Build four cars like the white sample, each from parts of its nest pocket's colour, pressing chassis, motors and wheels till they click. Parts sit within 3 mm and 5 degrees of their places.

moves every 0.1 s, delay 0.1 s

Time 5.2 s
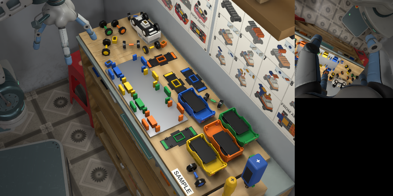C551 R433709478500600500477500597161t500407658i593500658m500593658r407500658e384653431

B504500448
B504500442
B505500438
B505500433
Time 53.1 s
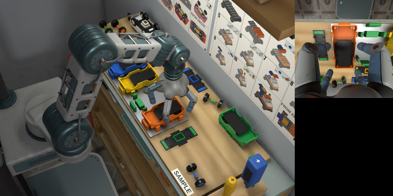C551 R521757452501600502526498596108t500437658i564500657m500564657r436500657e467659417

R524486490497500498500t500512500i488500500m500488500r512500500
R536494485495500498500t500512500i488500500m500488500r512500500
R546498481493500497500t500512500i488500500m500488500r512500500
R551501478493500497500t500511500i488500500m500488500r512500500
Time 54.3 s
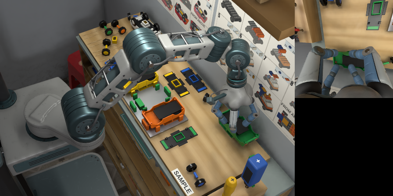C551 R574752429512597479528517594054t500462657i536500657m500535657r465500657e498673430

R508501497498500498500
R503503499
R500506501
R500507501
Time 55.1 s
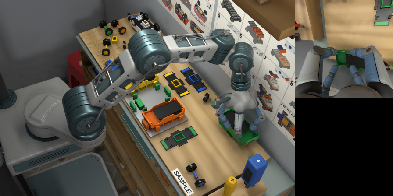C551 R577755428514596476528519594060t500461658i539500657m500539657r461500657e501676432

hold
R500501500
R500503499
R500506499
R500510500e502507497
R500513500
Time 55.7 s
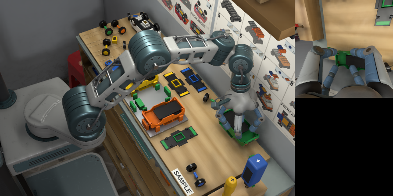C551 R577757428514596476528519594060t500461658i539500657m500539657r461500657e501676431

R500512500
R500510500
R500508500
R499508498m500504501
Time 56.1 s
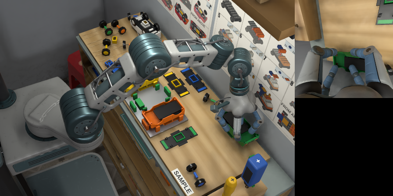C551 R577760428515596477528518594057t500461658i539500657m500536656r461500657e502678430

R498508497m500505502
R496507495m500506503
R492507492m500507503
R489507489m500507504
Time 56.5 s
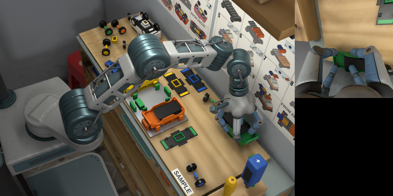C551 R577760428515596478528517594057t500461658i539500657m500536655r461500657e501678429

R490508490m500508504
R493508492
R496508495m500507503
R497506497m500507503
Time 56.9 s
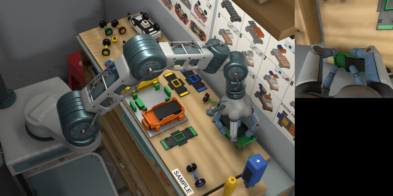C551 R574760425516596478528517594059t500461658i539500657m500539657r461500657e498676426

R498502498
R498497498m500506503
R498492499
R499488500
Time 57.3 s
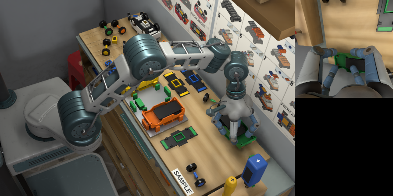C551 R573759424514596477528518594064t500461658i539500657m500544659r461500657e498675426

R500489500m500497499
R500494500m500495498
Rm500495498
hold
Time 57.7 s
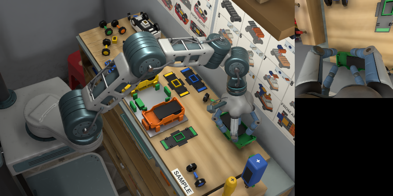C551 R573755424514596476528519594062t500461658i539500657m500542659r461500657e498674427

hold
R500499500
R500497502501500501500t500494500i506500500m500505499r494500500
R500494505503500501500t500482500i518500500m500517499r482500500
R500492509505500501500t500476500i524500500m500524500r476500500
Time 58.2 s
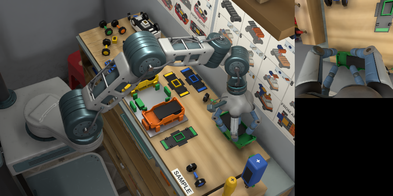C551 R573755425513596477528519594063t500459658i540500657m500541658r460500657e498674428

R499494513507500502500m500519500
R499497517509499503500
R500499520511499503500
R499500520512500503500r498500500
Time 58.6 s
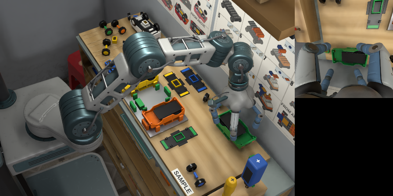C551 R573752430511598486527511596108t500436658i563500658m500563658r437500658e498674426

R499501517510500503500
R499503514508499503500
R499507510506499502500
R500510506504500501500
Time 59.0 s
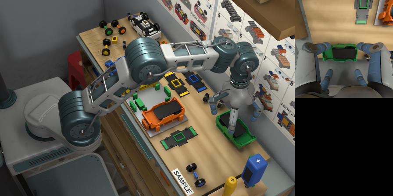C551 R573753438507600499526499596110t500435658i564500657m500564658r436500658e499675422

R500510503503500500500e502506495
R500510501e501505496
R500506499e500503497
R500503500
